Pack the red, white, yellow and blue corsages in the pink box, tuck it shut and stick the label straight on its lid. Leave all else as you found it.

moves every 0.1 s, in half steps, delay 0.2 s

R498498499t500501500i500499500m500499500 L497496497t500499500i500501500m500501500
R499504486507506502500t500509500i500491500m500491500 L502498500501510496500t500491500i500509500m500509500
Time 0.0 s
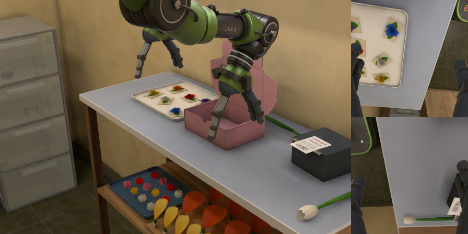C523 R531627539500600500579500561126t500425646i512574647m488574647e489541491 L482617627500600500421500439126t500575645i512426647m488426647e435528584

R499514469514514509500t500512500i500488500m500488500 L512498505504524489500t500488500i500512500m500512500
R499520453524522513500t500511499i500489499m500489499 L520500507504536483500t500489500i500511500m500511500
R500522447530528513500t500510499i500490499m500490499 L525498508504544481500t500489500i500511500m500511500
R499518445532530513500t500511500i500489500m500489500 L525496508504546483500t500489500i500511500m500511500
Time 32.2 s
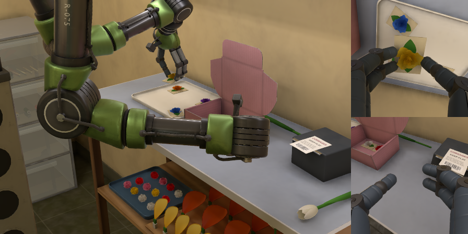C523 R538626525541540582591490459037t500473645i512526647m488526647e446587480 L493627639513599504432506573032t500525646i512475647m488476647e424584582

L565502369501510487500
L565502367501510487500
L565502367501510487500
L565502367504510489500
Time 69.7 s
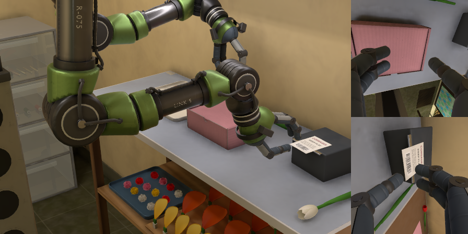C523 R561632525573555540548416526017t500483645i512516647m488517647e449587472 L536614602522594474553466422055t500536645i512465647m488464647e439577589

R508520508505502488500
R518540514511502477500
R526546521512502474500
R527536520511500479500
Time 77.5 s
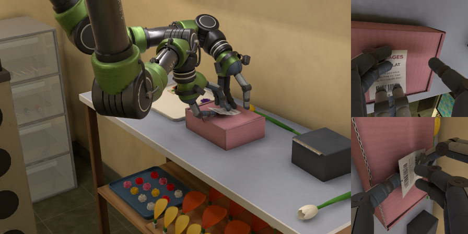C523 R522637591559570541557429541016t500482646i512515647m488515647e470587495 L538636594521594475553467422052t500536645i512467646m488468646e439578586

R471490480 Li500491502m500487502
R478492485 Lm500486502
Li500490502m500486502
Rt500501500 Lm500485502
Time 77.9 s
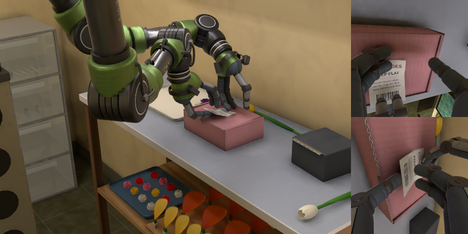C523 R518635589558570540557429542016t500482645i512515647m488515647e469587492 L538636594521594475553467422053t500536645i512466647m488467646e439578586

hold
Li500490501m500485501
Lm500484501
Rt500504500i500495500m500495500
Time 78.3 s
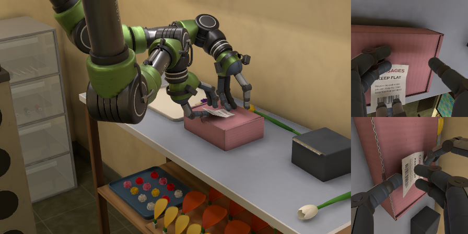C523 R517635588558571540557429542015t500483645i512515647m488515647e468587491 L538636594522594475553467422053t500536645i512466647m488467647e439577586

Li500490501
Rt500504501i500495500m500495500 Li500490501m500484501
Rt500504501i500495500m500494500
Rt500505500i500495500m500495500 Li500490501m500484501
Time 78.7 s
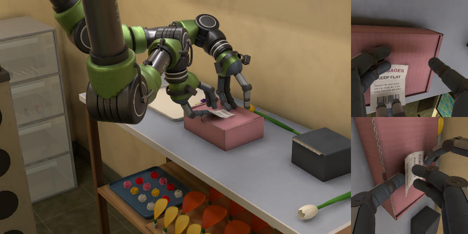C523 R517635588558571540557429542008t500486645i512511647m488511647e468587491 L538636594522594475553467422054t500536645i512465647m488466646e440577586

Rt500506500i500495500m500495500 Lm500483501
Rt500506500i500496500
Rt500503499i500497499m500497499 Li500489501
Rt500506496i500495497m500495497
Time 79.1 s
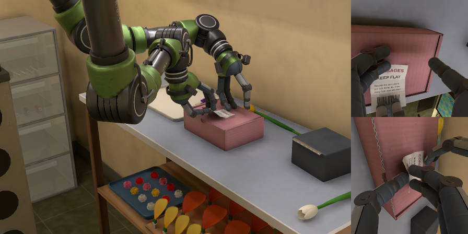C523 R517635588558571540557429542000t500491646i512507647m488506647e468587491 L538636594522594475553467422054t500536645i512465646m488465646e440577586

Rt500507495i500493496m500494496
Rt500509496i500493497m500493497 Lm500483501
R500500500m500494498
R500498500 Lm500482501
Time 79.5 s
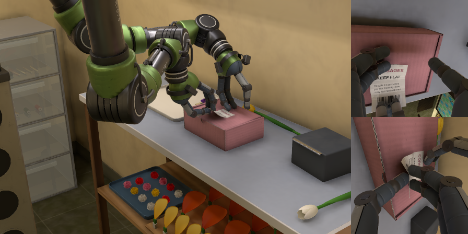C523 R517635588558571540557429542000t500492645i512506646m488505646e468587491 L538636594522594474553467422054t500536645i512465646m488465646e440577586

R500494502m500493498 Lm500482502
R502488501i500493497m500493497
R505482503
R505480503
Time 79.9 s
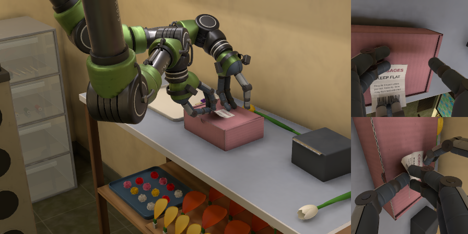C523 R517635588558571540557429542000t500492645i512506647m488505647e468587491 L538636594522594474553467422055t500536645i512464646m488465646e440577586

R505478503i500493497
R505480503 Lm500481502
R507482504
R507484504
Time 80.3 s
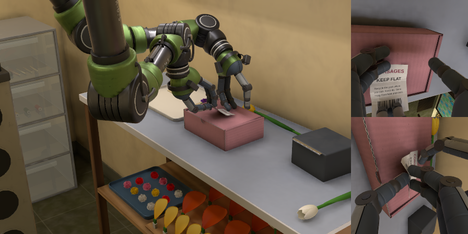C523 R518632588558571540557429542000t500492645i512506647m488505647e469587492 L538636594521594474553467422055t500536645i512464646m488465646e440577586

R505488503 Lm500482501
hold
Li500491502
hold
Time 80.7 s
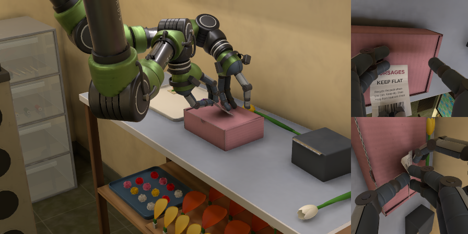C523 R519629589558571540557429542000t500492645i512506647m488504646e469587493 L539636594522594475553467422055t500536645i512464647m488464647e440577586

hold
hold
Li500491501
R500502502
hold
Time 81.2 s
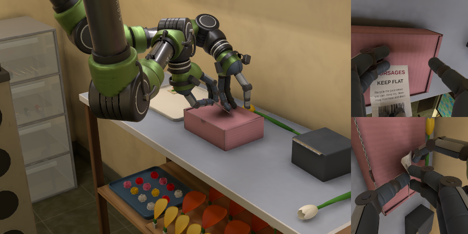C523 R519629589558571540557429542000t500492645i512506647m488504646e469587493 L539636594522594475553467422055t500536645i512464647m488464647e440577586

Li500492501m500483501
hold
hold
R500494502
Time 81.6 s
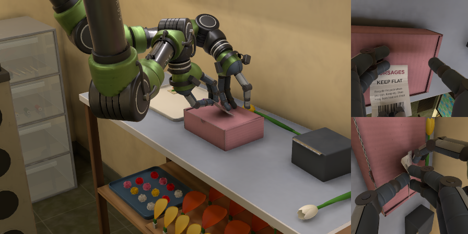C523 R519629589558571540557429542000t500492645i512506647m488504646e469587493 L539636594522594475553467422055t500536645i512464647m488464647e440577586

R503490503
R503484503
R502480501
R500478500
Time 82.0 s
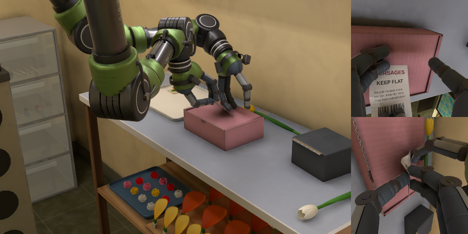C523 R519628589558571540557429542000t500492645i512506647m488504646e469587493 L539636594522594475553467422055t500536645i512464647m488464647e440577586

R500480500 L494516501i500493501
R500486500 L497496503
R500492500501500498500 L497474505
R500500502508500490500 L496450509
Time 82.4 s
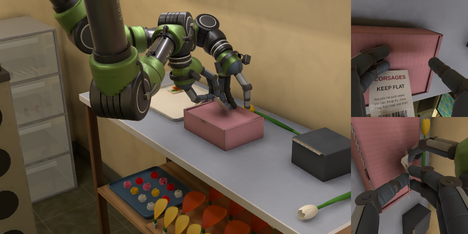C523 R519625589558571540557429542000t500492645i512506647m488504646e470587494 L539636594522594475553467422055t500536645i512464647m488464647e440577586

R500506502516502480500 L493432514i500501500m500489500
R502508500522502470500 L486422518i500505499m500508499
R504510499525502467500 L480420521i500506499m500514499
R506510501525502465500 L477422526m500514499
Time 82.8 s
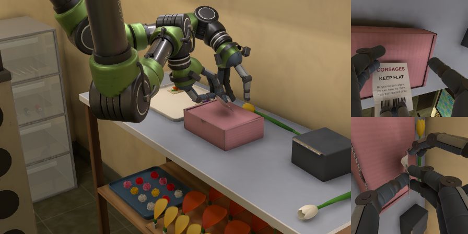C523 R520625590562565543553424538000t500492645i512506647m488504646e469587492 L538629596522594474553466422066t500536645i512459648m488449648e439578586

R505510503525502467500 L480426527
R504508501 L485448522
R500504500511500487500 L491470513i500501500
hold
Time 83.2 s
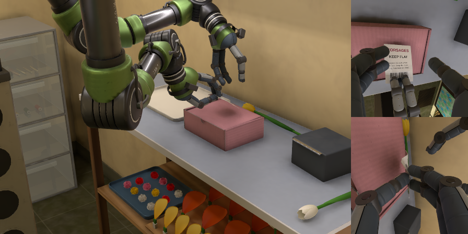C523 R521626591573546550538411526000t500492645i512506647m488504646e466588485 L535616600522594474553466422056t500536645i512464647m488463647e437578588

hold
hold
hold
hold
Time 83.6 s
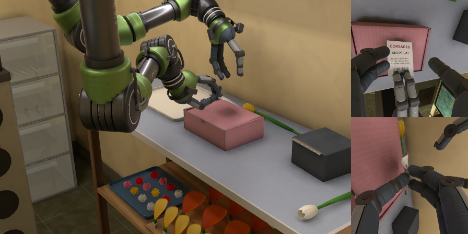C523 R522627591575542551535409524000t500492645i512506647m488504646e465588482 L534614601522594474553466422055t500536645i512464647m488464647e437578588

hold
hold
R499498496
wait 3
R498512500496492499500
R500526502491484496500 L499504496
R500534502487480499500 L502526483
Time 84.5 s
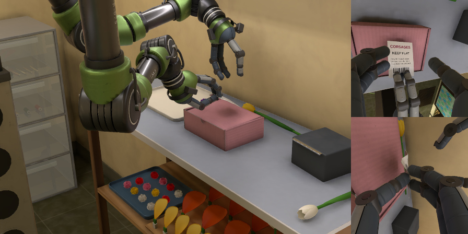C523 R522627590575542551535409524000t500492645i512506647m488504646e465588482 L534614601522594474553466422055t500536645i512464647m488464647e437578588

R500536500485482506500 L505554470
R498530499480488519500 L507574459
R495526497474494531500 L506582457500498500500
R496520499472498540500 L505578462
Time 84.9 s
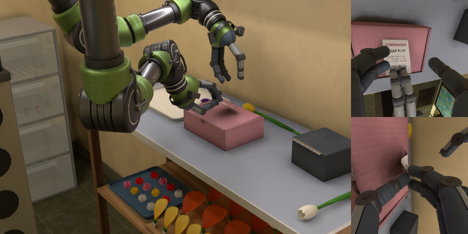C523 R522631591570545555532411532000t500492645i512506647m488504646e465588482 L535618599522594474553466422055t500536645i512464647m488464647e437578587

R496520499473498541500 L501572471
R496514499480500529500 L498558482
R496506499488500517500 L497544488
L497534495
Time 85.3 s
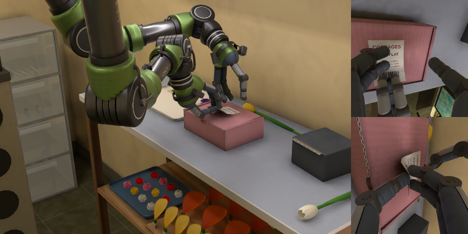C523 R521636591559564549547423545000t500492645i512506647m488504646e468588489 L536630593522594474553466423055t500536645i512464647m488464647e436579585

Rt500506498i500494498m500495498 L497526497
R500498500t500502499i500498499m500498499 L497522497
R500496502t500499500i500501500m500501500
R503494503t500498500i500502500m500502500 Li500498501m500496502
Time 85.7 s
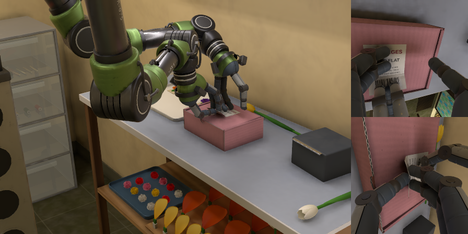C523 R521637590554571545552430548000t500492645i512506647m488504646e470587493 L536636592522594474553466423053t500536645i512465646m488467646e436579585

R505492505t500497500i500503500m500504500 Lm500495502
R505492505t500496500i500505500m500505500 Li500497501
R505492505t500489500i500510500m500511500 Lm500494503
Rt500488499m500510500 Li500496502m500493503
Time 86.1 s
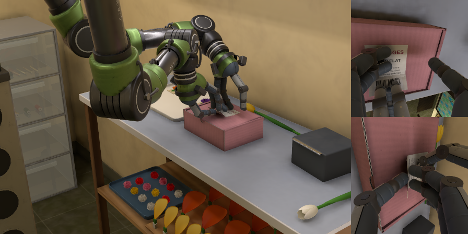C523 R521637591554571545552430549000t500490646i512508647m488506646e470587493 L536636593522594475554467422052t500536645i512466646m488468645e436579585

R502496501t500490499
Rt500494499 Lm500492503
Li500495502m500491503
Rt500499500
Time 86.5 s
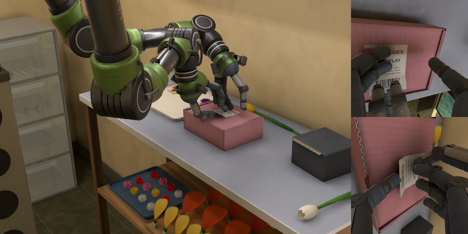C523 R522636592554571545552430549022t500478645i512517647m488517646e470587494 L536636593521594475554467422052t500536645i512466646m488467645e437579585

Rt500501500 Lm500490503
Rt500502500 Li500494501m500490503
Rt500503500 Lm500489503
R499498496t500503500
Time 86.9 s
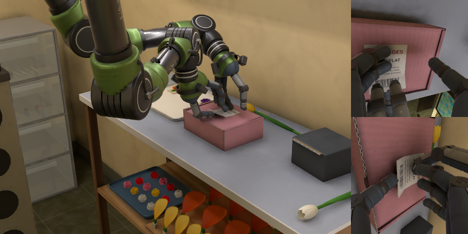C523 R522636592554571546552430548025t500475645i512518647m488518647e470587494 L536636592521594475554467422053t500536645i512466647m488467646e437579585

R497498495t500503500 Lm500489503
R494498493 Li500494501m500488503
R492496494t500502500
R490496492 Lm500487503
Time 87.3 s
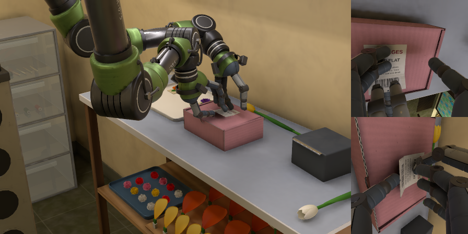C523 R521636591554571545552430548022t500479645i512518647m488518647e470587494 L536636592521594475554467422053t500536645i512465647m488467646e437579585

R487496491t500502500
R485498489 Li500494501
R483498488t500502499 Lm500486502
R483496488
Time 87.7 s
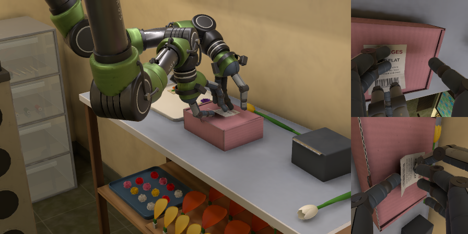C523 R521635591554571545552429548021t500479646i512518647m488518647e470587493 L536636592521594475554467423054t500536645i512465647m488466646e437579585

R485496489 Li500494501
R487498491 Lm500486502
R487500491 Lm500486502
R490498492
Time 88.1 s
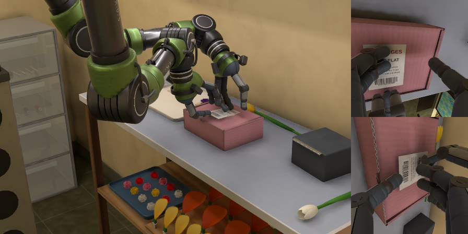C523 R518635589554571545552430548019t500481645i512518647m488518647e469587491 L536636592521594475554467422054t500536645i512464647m488465646e437579585

Rt500499500 Li500494500m500485502
hold
hold
Lm500485502
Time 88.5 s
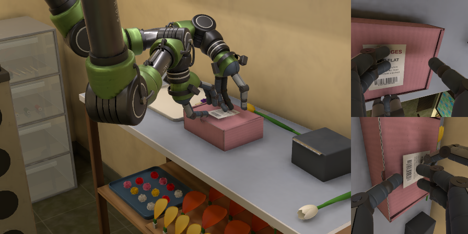C523 R516635588554571545552430548019t500481645i512518647m488518647e468588490 L536636592521594475554467422055t500536645i512464647m488465646e437579585

Li500496501
Lm500484502
R500502502
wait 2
Li500497501
Lm500483502
hold
R501500498t500499500i500501500m500501500
R498500482499508504500 L495506497
R492502459496520511500t500498500i500502500m500502500 L495488497i500498501
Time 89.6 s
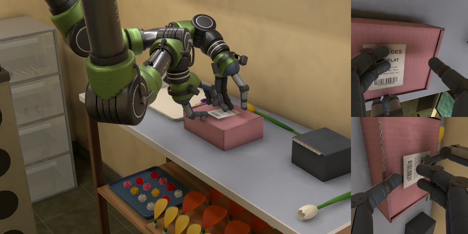C523 R516635588554571545552430548020t500481645i512518647m488518647e468588490 L536636592521594475554467423055t500536645i512463647m488465646e437579585

R492510442494524516500t500495500i500505500m500505500 L486482491
R498520439492522516500t500496500 L469482483498502499500i500500499m500484501
R503532446492514516500 L455490474i500502499m500490500
R510540454491508513500 L447494469500502498500i500503499m500501499
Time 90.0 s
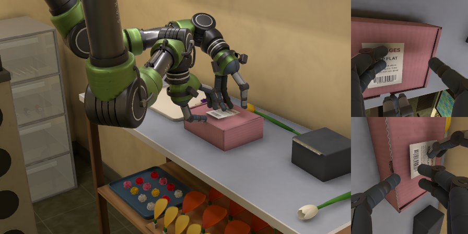C523 R516636582553575539560434545027t500477645i512521647m488521647e467588487 L536634592521594474554467423061t500536645i512462648m488456648e436580584

R511542469492502510500 L456502471500502498500i500502500m500512499
R508540482 L468512479m500514499
R504528493499500502500 L483520488m500510499
L490522494m500505499
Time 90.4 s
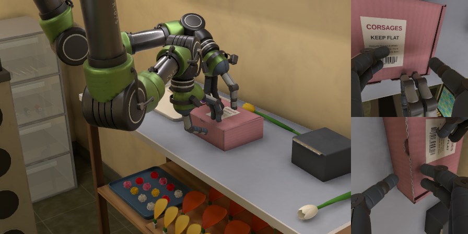C523 R517642575549580533567441545031t500476645i512523647m488523647e467588485 L528634587522594474553466422059t500536645i512464647m488457648e428583581

R500512498 L503518487
Ri500499500 L519512475
L536508477
Ri500498500m500498500 L546506493
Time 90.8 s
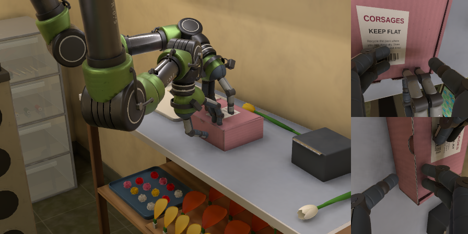C523 R517644574550580533567440545032t500476645i512525647m488525646e467588485 L527636586522594473552466422055t500536645i512465646m488464646e427584580

Ri500497500 L551506515
Rm500497500 L552506529i500498501m500499501
L534506539
Ri500496500m500496500 L507506548i500496501m500497501
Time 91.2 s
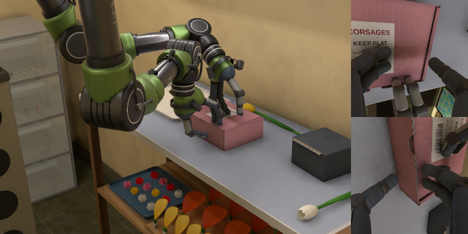C523 R517644574550580534567440544033t500476645i512525647m488525646e467588485 L534636585522594474553466422053t500536645i512467646m488466646e432582581

L483506551i500494501m500495501
Ri500496500 L469506551
L458506533i500492501m500493502
Ri500496500 L452506507i500491501m500492502
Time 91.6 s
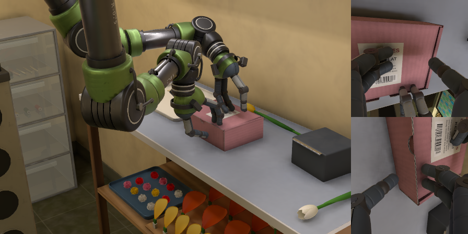C523 R517644575550580534566440544032t500476645i512525647m488524646e467588485 L535636592522594474552466422051t500536645i512469646m488469646e436579584

Rm500496501 L447506484i500490501m500491502
Ri500496500 L444506470i500491501m500491501
R500492498i500496500 L453494474m500491501
R497470497t500498500i500498500m500498500 L468474485t500501500i500492501m500490501
